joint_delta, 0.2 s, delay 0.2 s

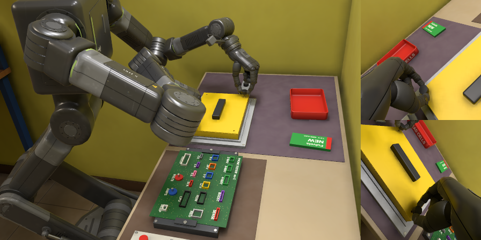R joints 67 24 -99 135 23 -110 97, 315 -55 53, 4 -14 -99, 100 8 3, 6, tips 15 32 124, 15 62 125, 7 44 67, -9 40 59, -21 40 54. L joints 32 24 -25 101 47 -77 3, 499 116 51, -9 -18 -98, -84 54 -2, 6, tips 15 -32 124, 15 -63 125, 7 -44 68, -10 -40 60, -21 -40 54. Torso joints 270. Base. Camera 362 -992 636, -7 85 -53, 99 2 -10

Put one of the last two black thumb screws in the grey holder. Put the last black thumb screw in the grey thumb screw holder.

R502500503502503497499494t500508497i501493498m500501497r499502498l500501499 L503501501502502496502494t501494498i501506498m500500497r500499499l500499498 B500500500
